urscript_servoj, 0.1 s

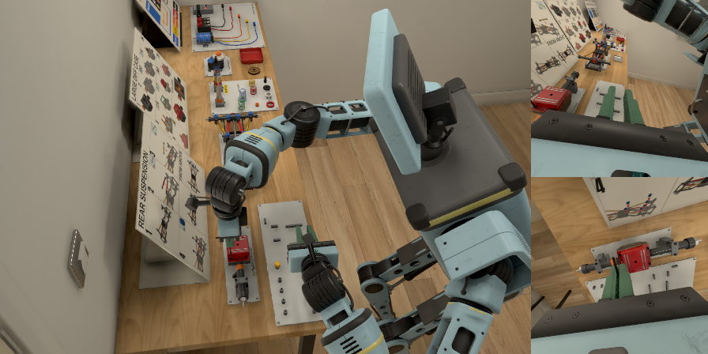R joints 130 -6 -88 47 -84 96 -125, 604 40 155, 0 0 -100, -2 -100 0, 2. L joints 79 51 -45 126 -68 47 -36, 419 57 188, 1 -96 -28, -100 -1 -1, 16. Torso joints 347. Base. Camera 603 755 1147, -8 -68 -73, -99 12 0
servoj([2.2717, -0.1063, -1.5410, 0.8193, -1.4691, 1.6836, -2.1858]) # right
rq_move(249) # right
servoj([1.3826, 0.8882, -0.7836, 2.2032, -1.1928, 0.8164, -0.6267]) # left
rq_move(218) # left
set_torso([0.347])
set_base([0.000, 0.000, 0.0000])

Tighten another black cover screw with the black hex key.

servoj([2.2619, -0.1101, -1.5365, 0.8083, -1.4758, 1.6884, -2.4723]) # right
rq_move(255) # right
